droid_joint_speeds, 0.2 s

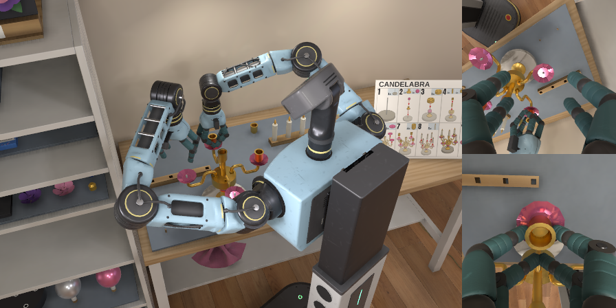R joints 123 3 -122 78 131 -73 169, 481 19 216, -2 1 -100, -36 -93 -1, 23, tips 19 -18 130, 19 21 131, -19 5 127, -19 -5 126. L joints 125 62 -90 115 -61 104 93, 383 221 359, 6 -9 -99, 81 58 0, 65, tips 18 40 131, 19 -41 131, -19 -40 131, -19 40 131. Torso joints 646. Base. Camera -499 751 1285, 57 -47 -68, -65 -76 -3

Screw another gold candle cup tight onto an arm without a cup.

[-0.02, 0.02, 0.03, 0.01, -0.03, -0.02, -0.16, 0.92, 0.000, -0.098, 0.045, 0.000, 0.150, 0.088, 0.000, 0.093, 0.060, 0.000, -0.090, 0.060, 0.00, 0.00, 0.00, 0.00, 0.00, 0.00, 0.00, 0.41, 0.000, 0.000, 0.000, 0.000, 0.000, 0.000, 0.000, 0.000, 0.000, 0.000, 0.000, 0.000, 0.000, 0.000, 0.000, 0.00]
